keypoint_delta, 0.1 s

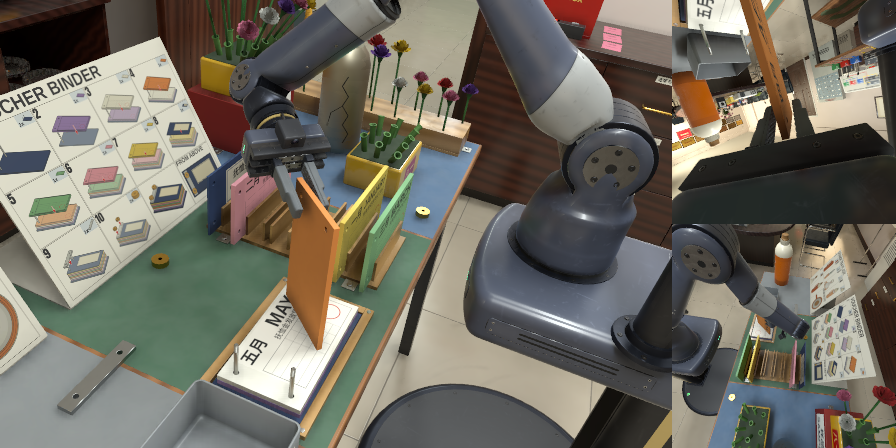R 11 409 614, 40 34 -85, 91 0 42, 26. Base. Camera 621, 7 58 81, 99 -11 0

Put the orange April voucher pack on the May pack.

R503490495496524509496523509
